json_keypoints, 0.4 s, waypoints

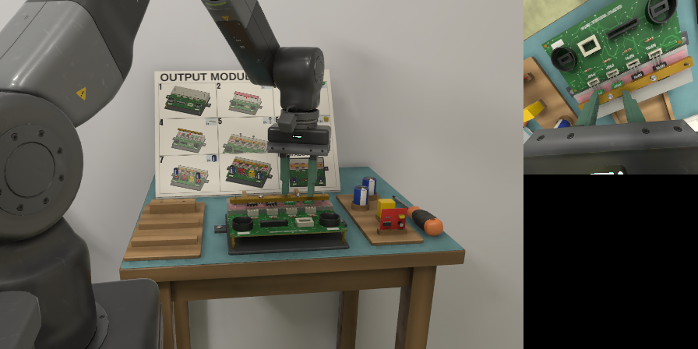R 447 -384 69, -1 0 -100, 42 91 0, 38. Base. Camera -345 -162 360, 94 -18 -30, -19 -98 0
{"arm": {"points": [448.3, -384.5, 189.2, 435.3, -410.5, 69.3, 459.6, -358.3, 69.2]}, "base": [0.0, 0.0, 0.000]}

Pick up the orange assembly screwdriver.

{"arm": {"points": [411.3, -421.1, 208.7, 421.2, -455.4, 90.6, 442.4, -401.8, 90.9]}, "base": [-0.1, 0.2, 0.000]}
